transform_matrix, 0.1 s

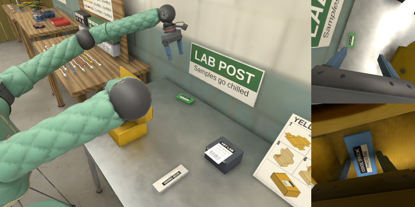R 602 152 18, -1 0 -100, 26 -97 0, 71. L 962 194 323, 15 -27 -95, -91 -42 -2, 83. Base. Camera 475 -776 787, 29 76 -59, 93 -36 -1
right matrix: 0.967 0.256 -0.007 0.602 0.256 -0.967 0.001 0.152 -0.007 -0.003 -1.000 0.018; gripper: 0.071
left matrix: 0.395 -0.907 0.148 0.962 -0.865 -0.422 -0.271 0.194 0.308 -0.021 -0.951 0.323; gripper: 0.083
base: 0.000 0.000 0.000

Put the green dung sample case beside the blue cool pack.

right matrix: 0.967 0.256 -0.006 0.602 0.256 -0.967 0.002 0.152 -0.005 -0.004 -1.000 0.054
left matrix: 0.395 -0.906 0.149 0.968 -0.866 -0.422 -0.270 0.195 0.308 -0.022 -0.951 0.304
